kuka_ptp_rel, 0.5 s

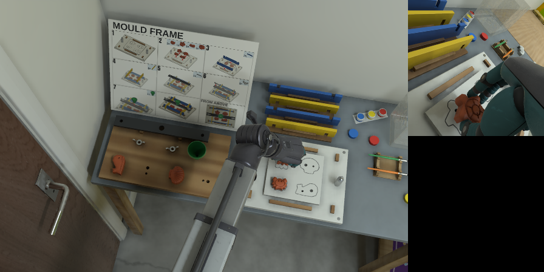R joints 12 80 135 -35 -64 71, 693 -220 50, 0 0 -100, 32 -95 0, 31, tips 15 24 122, 24 69 123, 6 72 123, -8 28 64, -17 31 56. Torso joints 672. Base. Camera 165 -93 1318, 40 8 -92, 18 -98 -1

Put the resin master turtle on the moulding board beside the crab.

PTP_REL {A1 0.06, A2 -0.73, A3 3.3, A4 -0.14, A5 0.18, A6 0.90}
GRIP(16.1)
